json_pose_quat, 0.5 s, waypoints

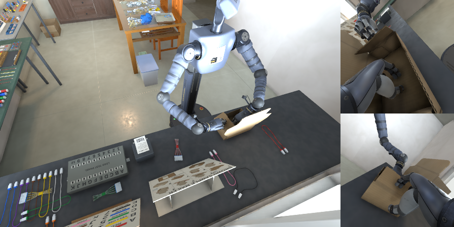R 476 -147 91, 4 57 -82, 6 82 57, 59, tips 15 10 124, 23 83 125, 6 84 125, -10 40 66, -22 39 60. L 478 34 18, 1 0 -100, -4 100 0, 25, tips 14 -27 124, 24 -67 126, 6 -67 125, -10 -40 66, -21 -39 59. Base. Camera 848 -732 1012, -54 28 -80, 44 90 2
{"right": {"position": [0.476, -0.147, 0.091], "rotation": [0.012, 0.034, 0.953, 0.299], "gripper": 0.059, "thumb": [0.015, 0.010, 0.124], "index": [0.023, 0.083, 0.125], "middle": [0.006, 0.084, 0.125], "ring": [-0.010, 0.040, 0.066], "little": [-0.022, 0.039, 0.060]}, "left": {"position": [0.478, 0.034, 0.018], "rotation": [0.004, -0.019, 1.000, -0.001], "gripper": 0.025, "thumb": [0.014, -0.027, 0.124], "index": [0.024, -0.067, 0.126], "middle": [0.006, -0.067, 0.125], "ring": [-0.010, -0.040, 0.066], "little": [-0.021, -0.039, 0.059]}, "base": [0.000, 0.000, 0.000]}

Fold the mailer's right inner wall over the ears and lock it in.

{"right": {"position": [0.480, -0.112, 0.073], "rotation": [0.006, 0.029, 0.982, 0.184], "gripper": 0.035, "thumb": [0.016, 0.030, 0.122], "index": [0.023, 0.074, 0.125], "middle": [0.006, 0.074, 0.124], "ring": [-0.010, 0.040, 0.064], "little": [-0.021, 0.039, 0.057]}, "left": {"position": [0.477, 0.036, 0.000], "rotation": [0.001, -0.016, 1.000, 0.000], "gripper": 0.009, "thumb": [0.011, -0.035, 0.123], "index": [0.024, -0.069, 0.126]}}
